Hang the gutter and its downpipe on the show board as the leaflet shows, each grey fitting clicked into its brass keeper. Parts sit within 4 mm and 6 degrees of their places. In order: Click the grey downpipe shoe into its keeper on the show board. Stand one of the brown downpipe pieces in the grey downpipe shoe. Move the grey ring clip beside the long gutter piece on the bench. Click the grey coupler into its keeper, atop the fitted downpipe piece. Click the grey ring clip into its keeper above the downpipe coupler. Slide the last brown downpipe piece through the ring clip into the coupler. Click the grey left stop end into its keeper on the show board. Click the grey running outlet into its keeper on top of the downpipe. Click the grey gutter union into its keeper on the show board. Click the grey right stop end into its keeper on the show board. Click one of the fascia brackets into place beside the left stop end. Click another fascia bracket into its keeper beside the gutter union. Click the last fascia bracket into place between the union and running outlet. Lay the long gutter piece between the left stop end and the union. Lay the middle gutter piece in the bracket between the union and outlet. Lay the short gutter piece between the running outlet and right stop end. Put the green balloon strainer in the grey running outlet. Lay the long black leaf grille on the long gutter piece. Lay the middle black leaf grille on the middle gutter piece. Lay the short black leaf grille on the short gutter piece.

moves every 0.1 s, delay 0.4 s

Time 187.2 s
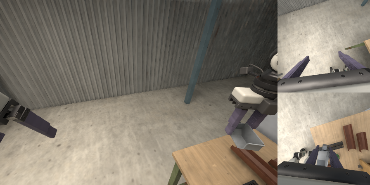C533 R587587314501600500599499486039e632545259 L421571298496594534599500511128e368519226

B486500499
B477500500
B469500500
B461500500
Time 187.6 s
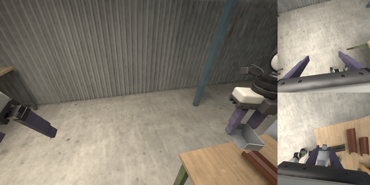C533 R587587314501600500599499486039e632544259 L422571298496594534599500511128e368519226

B455500500
B449500500
B443500500
B439500500
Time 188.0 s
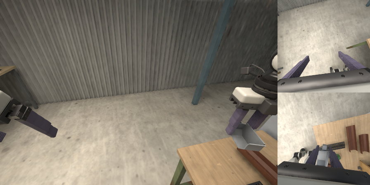C533 R587587314501600500599499486039e632544259 L422571298496594534599500511128e368518226

B436500500
B433500499
B431500499
B431500500
